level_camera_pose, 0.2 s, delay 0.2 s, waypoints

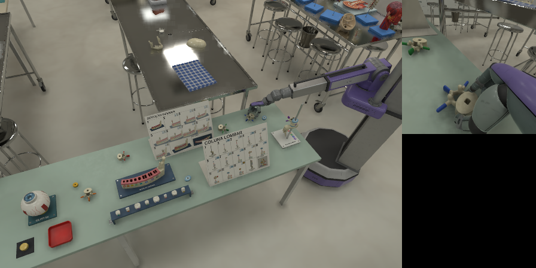R 418 1367 1346, -23 88 -40, -86 0 51, 20, tips 15 17 122, 15 72 123, 7 33 80, -8 30 72, -16 31 63. Base. Camera 1390, 2 76 65, 100 -3 0
R604842586477588460414500551020t500500500i500500500m500500500r500500500l500500500 B500500500

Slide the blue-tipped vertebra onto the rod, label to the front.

R604841586477588460414500551005t501509498i502491499m500499494r500498494l500499495
